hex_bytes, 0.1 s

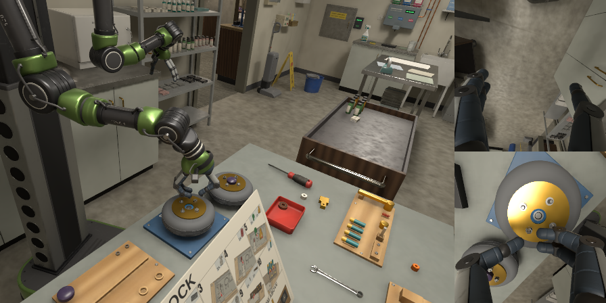R -29 556 679, 0 100 0, -100 0 -8, 17, tips 0 -18 129, 12 17 131, -12 16 130. L -275 454 1492, 7 99 12, -92 1 40, 126, tips 0 75 145, 12 -74 147, -12 -74 147. Base. Camera 648, 6 50 86, 99 -12 0

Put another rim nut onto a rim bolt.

83685C7C07FB8015D5DD1800800800800800800800800800800800800800800800000800800800800800800800800800800800800
